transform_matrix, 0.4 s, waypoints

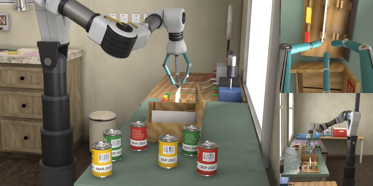R 517 107 134, 5 27 -96, 90 -42 -7, 28, tips 0 -21 200, 17 10 199, -17 10 199. Base. Camera 615 -1497 441, -16 96 -21, 99 16 1
matrix: 0.424 0.904 0.053 0.517 0.865 -0.422 0.273 0.107 0.269 -0.070 -0.960 0.134; gripper: 0.028; thumb: 0.000 -0.021 0.200; index: 0.017 0.010 0.199; middle: -0.017 0.010 0.199
base: 0.000 0.000 0.000

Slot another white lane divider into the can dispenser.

matrix: 0.040 0.999 0.015 0.515 0.927 -0.043 0.374 0.212 0.374 -0.001 -0.927 0.117; index: 0.018 0.010 0.199; middle: -0.016 0.011 0.199
